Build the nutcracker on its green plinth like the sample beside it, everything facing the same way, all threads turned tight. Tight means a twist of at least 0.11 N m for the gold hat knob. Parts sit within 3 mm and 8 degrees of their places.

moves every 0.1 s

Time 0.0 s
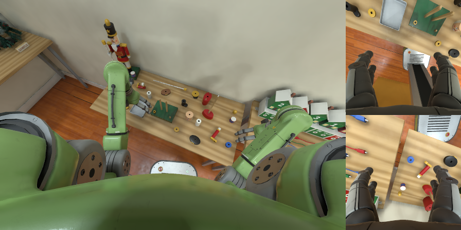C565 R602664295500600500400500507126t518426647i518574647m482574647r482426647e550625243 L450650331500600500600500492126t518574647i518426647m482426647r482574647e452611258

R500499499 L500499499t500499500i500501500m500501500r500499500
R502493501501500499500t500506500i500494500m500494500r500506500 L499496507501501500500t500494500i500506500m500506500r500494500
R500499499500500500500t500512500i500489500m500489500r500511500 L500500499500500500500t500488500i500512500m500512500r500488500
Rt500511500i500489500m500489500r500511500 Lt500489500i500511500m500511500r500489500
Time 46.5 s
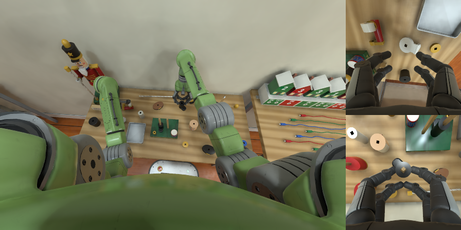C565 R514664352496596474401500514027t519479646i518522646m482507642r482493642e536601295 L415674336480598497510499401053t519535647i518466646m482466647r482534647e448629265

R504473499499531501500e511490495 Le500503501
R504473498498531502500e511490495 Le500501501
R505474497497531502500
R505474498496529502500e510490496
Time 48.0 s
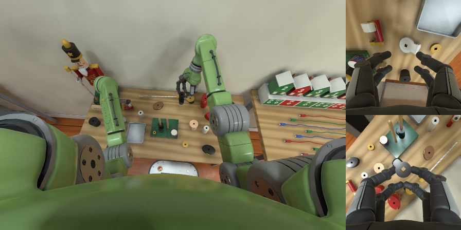C565 R516646352475594477434501575027t519479646i518522646m482507642r482493642e543594290 L415675336479598497510499401053t519535647i518466646m482466647r482534647e448631265

hold
hold
hold
B496500500
B484500500
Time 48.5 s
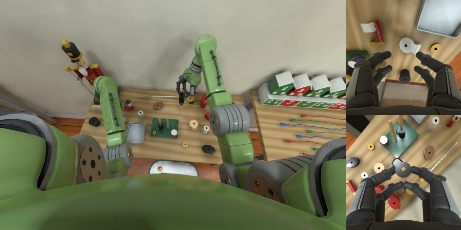C565 R516647351475594477434501575027t519479646i518522646m482507642r482493642e543594289 L415675336479598497510499401053t519535647i518466646m482466647r482534647e448630265

B468500500
B453500500
B446500500
R500496493 B447500500
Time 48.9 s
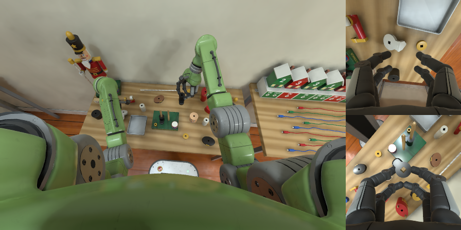C565 R516646350475594477434500575027t519479646i518522646m482507642r482493642e543594288 L415674335479598497510499401053t519535647i518466646m482466647r482534647e448630263

B455500499
B470500499
B487500500
hold
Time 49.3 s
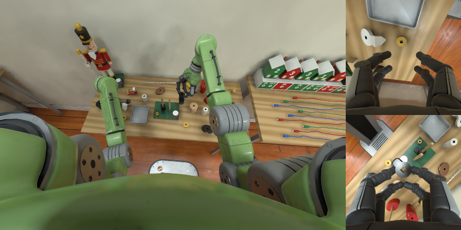C564 R516646353475594478434500575027t519479646i518522646m482507642r482493642e544594294 L415674338480598498510500401053t519535647i518466646m482466647r482534647e448631269

hold
hold
hold
hold
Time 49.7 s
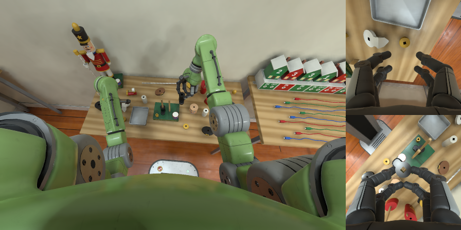C565 R516647351474594477434501575027t519479646i518522646m482507642r482493642e543594288 L415675336479598497510499401053t519535647i518466646m482466647r482534647e448630264

hold
hold
hold
hold
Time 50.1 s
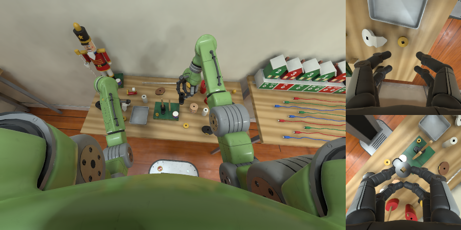C565 R516646352475594477434500575027t519479646i518522646m482507642r482493642e544594290 L415675337480598497510500401053t519535647i518466646m482466647r482534647e448631266

hold
R490495499 L502505499
R477491500 L503513500
R465490503500500501500 L502521501
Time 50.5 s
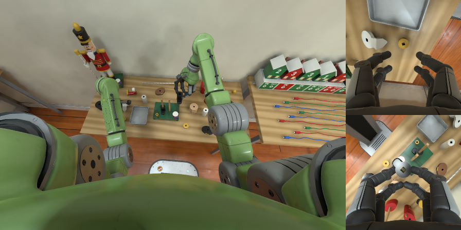C565 R511645352475594477434501575027t519479646i518522646m482507642r482493642e541593291 L415677337479598497510499401053t519535647i518466646m482466647r482534647e448631265

R460493505 L500524501
R470502504 L498522501
R483511501501500501500 L498516499
R495510499 L499507499
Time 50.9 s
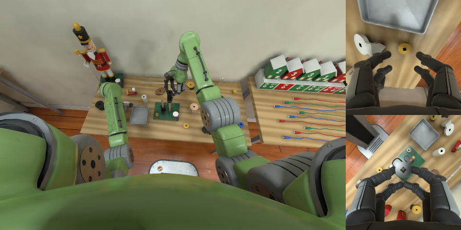C565 R499646353474594477434500575027t519479646i518522646m482507642r482493642e537592293 L415686337480598497510499401053t519535647i518466646m482466647r482534647e449633264

R500503498 L501501498
hold
hold
R501502499500501500500
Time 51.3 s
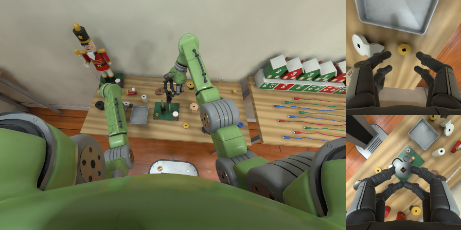C565 R498647354473594477434499575027t519479646i518522646m482507642r482493642e536593294 L415687337479598497510499401053t519535647i518466646m482466647r482534647e448634265

R501504498
R501505498
R501503498500500501500
R501503498
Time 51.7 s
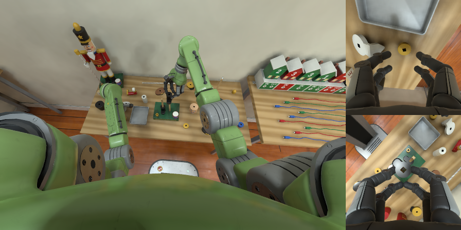C565 R499649353473594477435499576027t519479646i518522646m482507642r482493642e537595293 L415687337480598497510499401053t519535647i518466646m482466647r482534647e448634264

R501503499
R501505499
R501505499
R501507499
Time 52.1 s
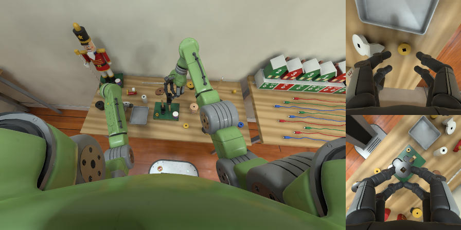C565 R499651353473593477435499576027t519479646i518522646m482507642r482493642e537596293 L415687337480598497510499401053t519535647i518466646m482466647r482534647e448634264

R501510499
R501515499
R501520499
R500526499
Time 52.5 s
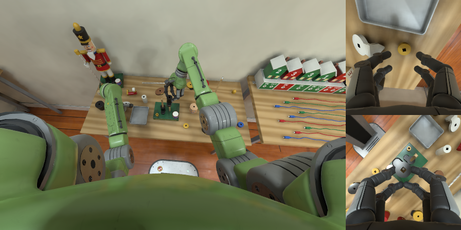C565 R499656353473593477435499576027t519479646i518522646m482507642r482493642e537599293 L415687337480598497510499401053t519535647i518466646m482466647r482534647e448634265

R500532498e500521500 Le500499501
R500535499
R501535499
R501534499
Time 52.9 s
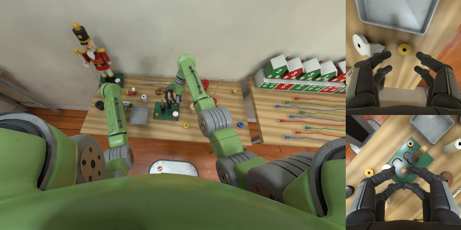C565 R499671353473593477435500576027t519479646i518522646m482507642r482493642e537607293 L415686337480598497510499401053t519535647i518466646m482466647r482534647e448633264

R501532499
R501525499
R501516499
R501508499
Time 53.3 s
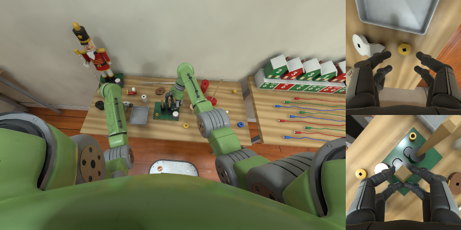C565 R499682353473593477435499576027t519479646i518522646m482507642r482493642e537611294 L415687337480598497510499401053t519535647i518466646m482466647r482534647e448633264

R500504499
R500502499
R501502499
R501501499
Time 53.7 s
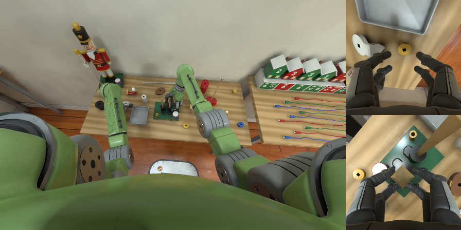C565 R499683353472593477435499576027t519479646i518522646m482507642r482493642e536611294 L415687337480598497510499401053t519535647i518466646m482466647r482534647e448633265

hold
hold
R501500499t500506499i500491498m500499500r500501500 L499506499
R501499499t500499500i500499500m500499500r500501500 L497513498
Ri500501500m500501500r500499500 L496518498
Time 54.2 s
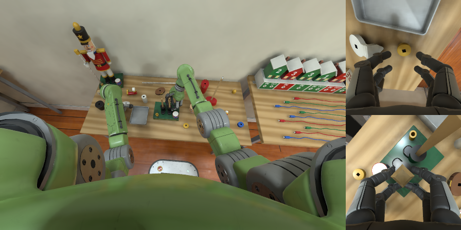C565 R499683353472593477435499576028t519478647i518523647m482507642r482493642e536611294 L414689337480598497510499401053t519535647i518466646m482466647r482534647e448634264

Rt500499500i500502500m500502500r500498500 L496518498501500500500t500497500i500503500m500503500r500497500
Rt500498500i500502500m500503500r500497500 L497515497t500492500i500508500m500508500r500492500
Rt500497500i500502500m500503500r500497500 L498511497t500488500i500512500m500512500r500488500
Rt500493500i500506500m500514503r500486503 L499506498t500492500i500508500m500508500r500492500
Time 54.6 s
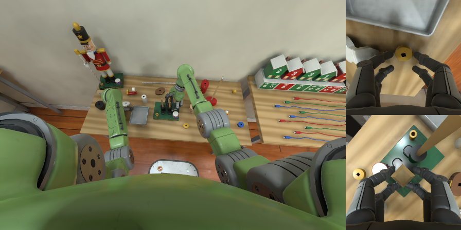C565 R499683353473593477435499576034t519475647i518525647m482510642r482490642e537611294 L413696336480598498510500401039t519527647i518472647m482472647r482528647e448635264

R502498500t500496500i500505500m500516504r500484504 L500502499t500496499i500506499m500506499r500494499
R508492504i500502500m500514503r500486503 Lt500493498i500510497m500509497r500491497
R516486508500501499500m500509502r500491502 Lt500491497i500514496m500511496r500489496
R528481502501505494500t500494500i500505500m500511501r500489501 Li500513496
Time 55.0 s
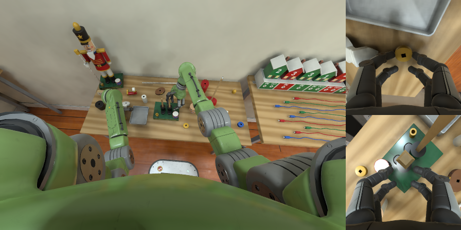C565 R502681355473594478435499576042t519471647i518529647m482526646r482474646e538610295 L412696336480598498510500401033t519525646i518475646m482483644r482517644e448635264

R539483490503509489500 Lt500489497i500514496m500506498r500493498
R543491471505513484500
R542500457506516481500 L501498499i500513497m500502500r500498500
R540508450508518479500e510520435 L503489499
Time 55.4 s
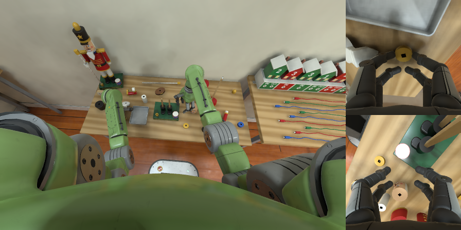C565 R519677346489599487450505586052t519466647i518534647m482534647r482466646e543613278 L412696336480598498510500401033t519524646i518476646m482488642r482511642e448635264

R539512451509518479500e511521436 L507477501501501501500t500491498i500512497m500499501r500502501
R538516456509516481500 L519467504501503500500t500495499i500509498m500494502r500506502e503495501
R536518463509514485500 L533462507500506500500t500496499i500507498m500493502r500507502e505494503
R529517473507511489500 L545462510499508500500t500495499m500495502r500505502
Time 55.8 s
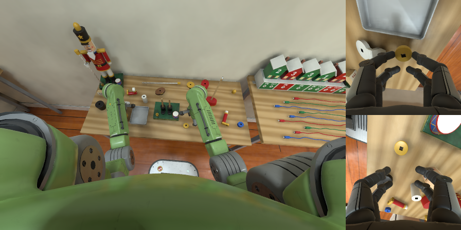C565 R535683329513599501473503596052t519465647i518534647m482534647r482466646e548621254 L420685338479598499506501400034t519524647i518475646m482484644r482516644e449634264

R521513482505507493500 L552463512499510500500t500494498i500509498m500499500r500501500
R511508491502503496500 L555465512499511499500t500492498i500511497m500503499r500497499
L555465512500511499500i500512497m500504499r500496499
R500499499 L555466512500511499500t500491498i500513497m500505499r500495499
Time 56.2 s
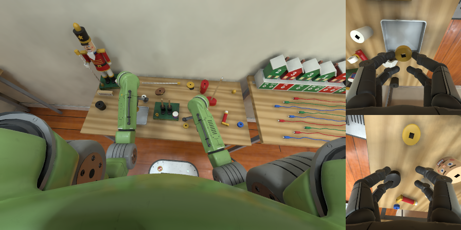C565 R541687325520598504479500598052t519465647i518534647m482534647r482466646e549623248 L441670344479598502491500400033t519524647i518475646m482485644r482515644e452628268

L555466512500511500500t500490497i500515496m500505499r500495499
L555465512499511500500m500503499r500497499
L554466512499510499500
L552470511500509499500
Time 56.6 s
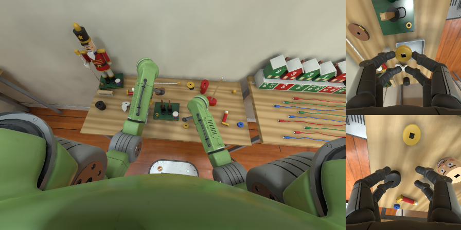C565 R541687324520598504479500598052t519465647i518534647m482534647r482466646e549623248 L464656349479598505476500403033t519524647i518475646m482489643r482511643e459619275

L548476510500508499500
L535491507500505500500t500491497i500513496m500499500r500501500
L520504504500503500500t500494498i500509498m500495502r500505502
L508507501t500495498i500507498m500493502r500507502
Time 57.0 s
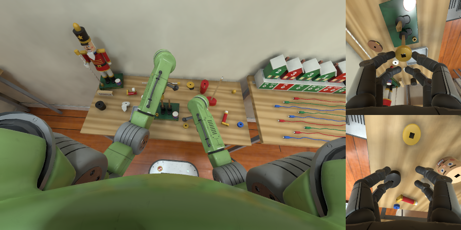C565 R541687324520598504479500598052t519465647i518534647m482534647r482466646e549623248 L479652353479598506468499405033t519524647i518475646m482488643r482512643e464614281

Lt500495499i500506499
hold
hold
L500500499
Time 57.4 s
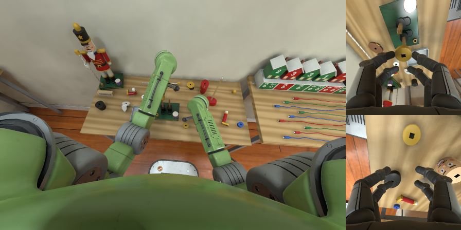C565 R541687324520598504479500598052t519465647i518534647m482534647r482466646e549623248 L480652353480598506468499405034t519524647i518475647m482482645r482517645e465614281

L500500499500500499500
L498501498501499498500
L497503498501498498500
L497504498e498501498
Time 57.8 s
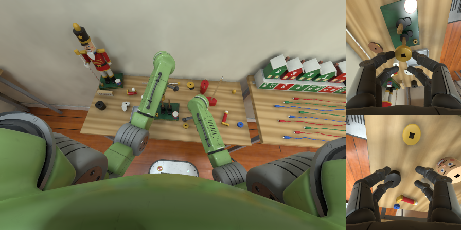C565 R541687324520598504479500598052t519465647i518534647m482534647r482466646e549623248 L479653352481598507469501405034t519524647i518475647m482482645r482518645e464615280

L499504499e499499499
L500504499e499500499
L500504499e500502500
L500504499e500503500
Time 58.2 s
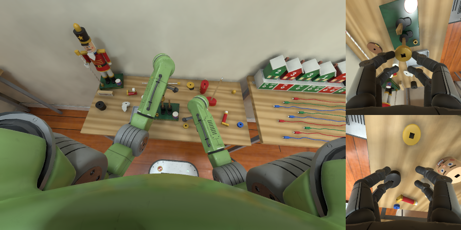C565 R541687324520598504479500598052t519465647i518534647m482534647r482466646e549623248 L479656352482598507469501405034t519524647i518475647m482482645r482518645e463616279

L500505499e500503499
L500508499i500508498e499503498
L500511499
L500515499i500507498
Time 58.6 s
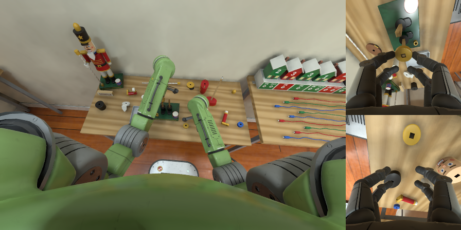C565 R541687324520598504479500598052t519465647i518534647m482534647r482466646e549623248 L479659352482598507469501405034t519525647i518475647m482482645r482518645e463617279

L499519500
L499526500
L500531499
L500529499501500500500
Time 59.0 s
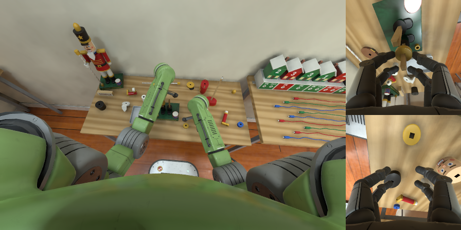C565 R541687324520598504479500598052t519465647i518534647m482534647r482466646e549623248 L479667353482598506469500405034t519525647i518475646m482482645r482518645e463621278

L500522499t500493498i500508498m500501500r500499500
L500513499t500494498i500506498m500499500r500501500
L499507499
L500505499m500499500r500501500
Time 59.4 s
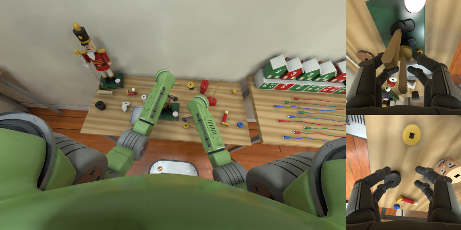C565 R541687324520598504479500598052t519465647i518534647m482534647r482466646e549623248 L479676352482598507469501405034t519525647i518475646m482482645r482518645e462624277

L500504499t500495499i500507499
hold
hold
hold
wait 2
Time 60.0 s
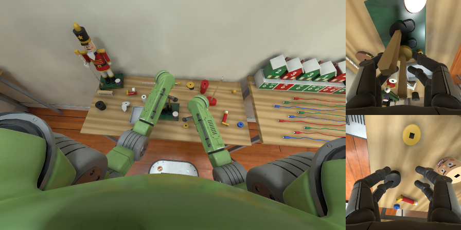C565 R541687324520598504479500598052t519465647i518534647m482534647r482466646e549623248 L479677352482598507469501405034t519525647i518475647m482482645r482518645e462624277

L499500499
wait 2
L499499499t500496499i500505499
Lt500499500i500502500
Lt500501500i500499500
Lt500502500i500499500m500498500r500502500
L500499499t500502500i500498500m500497500r500503500
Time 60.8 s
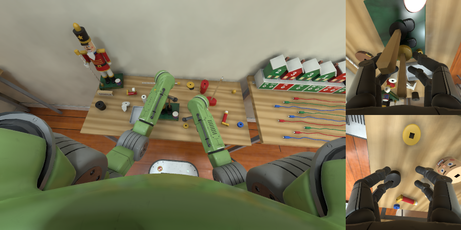C565 R541687324520598504479500598052t519465647i518534647m482534647r482466646e549623248 L479677352482598507469501405037t519526647i518473647m482481645r482519645e462624276

Lt500503500i500498500m500496500r500504500
L500499499t500505500i500495500m500492501r500508501
R498499499 L500497499t500501500i500499500m500495501r500506501
R488495500 L500488499t500504499i500496499m500491501r500509501
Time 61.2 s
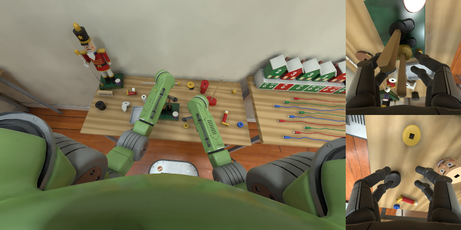C565 R540687324520598504479500598052t519465647i518534647m482534647r482466646e549623248 L479676352482598507469501405044t519530647i518470647m482474646r482526646e462624276

R476491501 L497480498
R463489502 L480481499500498500500t500502500
R457491502 L461488501499497500500i500499500
R468501502e493495511 L447497504499496500500e486505499
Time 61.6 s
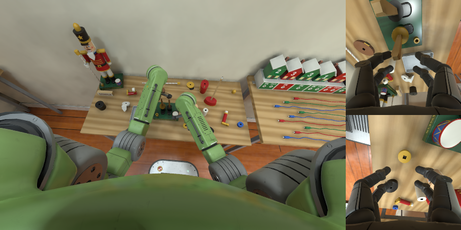C565 R525683325520598504479500598052t519465647i518534647m482534647r482466646e546620253 L468670353482598506472501404049t519532647i518468646m482469646r482531646e460622276

R485512501e495504507 L442505505500495501500m500499501r500501501e492505500
R496512500 L440510505500495502500
L441510506500495502500
L445509506500496501500
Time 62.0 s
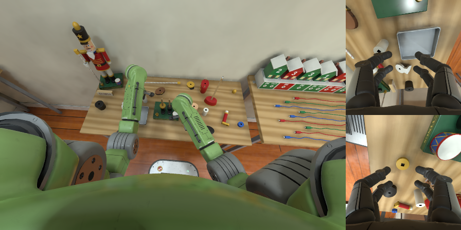C565 R523686326520598504479500598052t519465647i518534647m482534647r482466646e545621254 L444673355481598504479500402049t519532647i518468646m482468647r482532647e454624276

L451508506500497501500
L462507505500497501500
L474505504
L487502502
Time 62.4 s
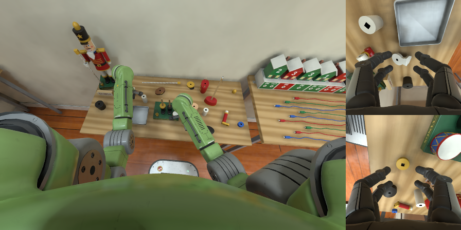C565 R523686326520598504479500598052t519465647i518534647m482534647r482466646e545621254 L429676357480598503482499402049t519532647i518468646m482468647r482532647e450624279

hold
hold
hold
hold
R500500499
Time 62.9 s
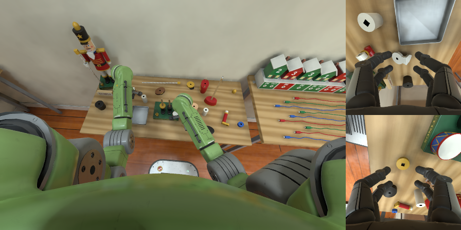C565 R523686326520598504479500598052t519465647i518534647m482534647r482466646e545621254 L429676357480598503482500402049t519532647i518468646m482468647r482532647e449624279

R501504499
R503510499
R504515500
R504519500
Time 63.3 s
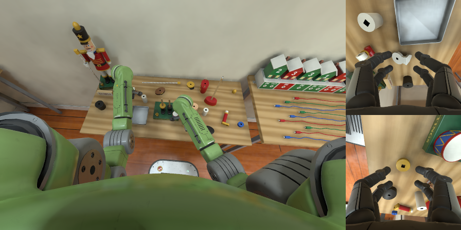C565 R524690326520598504479501598052t519465647i518534647m482534647r482466646e545622254 L429676357480598503482500402049t519532647i518468646m482468647r482532647e449624279

R504518500501500500500t500506500i500494500m500495500r500505500
R504514499t500511500i500489500m500489500r500511500
R503509499t500512500i500488500m500488500r500512500
Rt500502499i500497499m500497499r500503499
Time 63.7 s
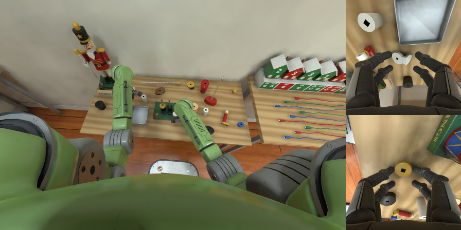C565 R525696326520598505479500598035t519475647i518526647m482525647r482475647e546624254 L429676357480598503482500402049t519532647i518468646m482468647r482532647e449624279

Rt500505498i500492498m500494498r500506498
Rt500508497i500487496m500490497r500510497
Rt500509498i500486497m500489497r500511497
Rt500509498i500486497m500492498r500508498
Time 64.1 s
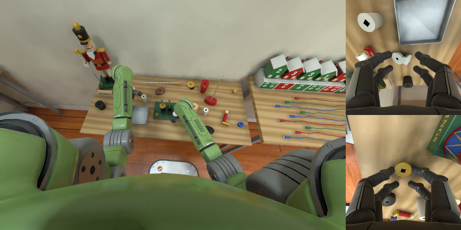C565 R525696326520598505479500598033t519475646i518525646m482518644r482482644e546624254 L429676357480598503482500402049t519532647i518468646m482468647r482532647e449624279

Rt500510498m500495499r500505499
hold
R500496499i500486496
R500486500
